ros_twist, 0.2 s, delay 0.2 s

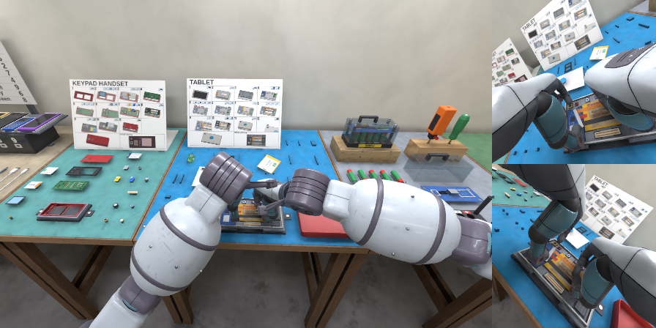R 702 -28 13, 7 13 -99, 93 34 11, 0, tips 24 50 130, 29 65 134, 9 56 80. L 700 62 43, 2 0 -100, -97 -24 -2, 33, tips 24 -21 139, 23 -96 141, 9 -54 93. Base. Camera 232 3 557, 80 3 -60, 4 -100 0

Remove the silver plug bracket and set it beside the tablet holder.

right_twist: {linear: {x: 0.000, y: 0.000, z: 0.000}, angular: {x: 0.00, y: 0.00, z: 0.00}}
right_gripper: {position: 0.000}
right_thumb: {thumb_x: 0.000, thumb_y: 0.000, thumb_z: 0.000}
right_index: {index_x: 0.000, index_y: 0.000, index_z: 0.000}
right_middle: {middle_x: 0.000, middle_y: 0.000, middle_z: 0.000}
left_twist: {linear: {x: -0.003, y: 0.001, z: -0.009}, angular: {x: 0.01, y: 0.00, z: 0.08}}
left_gripper: {position: 0.034}
left_thumb: {thumb_x: 0.000, thumb_y: 0.000, thumb_z: 0.000}
left_index: {index_x: 0.000, index_y: 0.000, index_z: 0.000}
left_middle: {middle_x: 0.000, middle_y: 0.000, middle_z: 0.000}
cmd_vel: {linear: {x: 0.000, y: 0.000}, angular: {z: 0.00}}
